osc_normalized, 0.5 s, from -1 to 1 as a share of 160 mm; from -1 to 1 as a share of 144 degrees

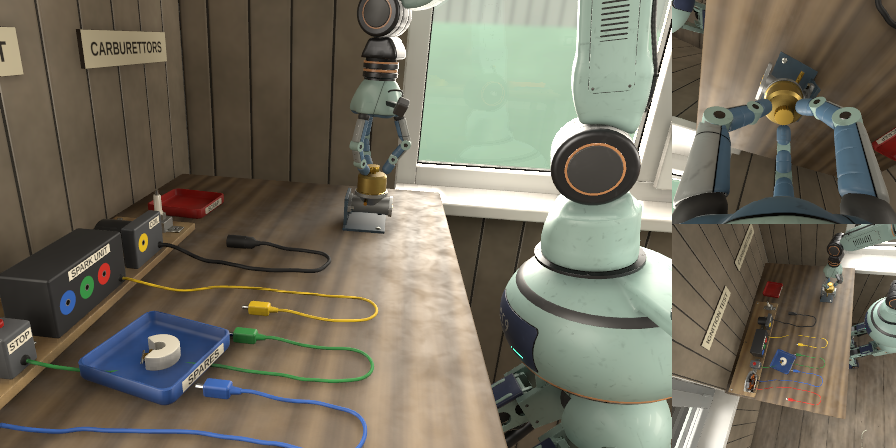R 286 -129 112, 1 0 -100, 97 -23 1, 32, tips 0 -24 146, 21 12 146, -21 12 146. Base. Camera 403 728 325, -6 -93 -36, -100 5 4

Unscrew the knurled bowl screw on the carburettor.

[0.000, 0.000, 0.000, 0.003, 0.002, -0.418, 0.55, 0.000, 0.000, 0.000, 0.000, 0.000, 0.000, 0.002, 0.006, -0.001, 0.000, 0.000, 0.000]
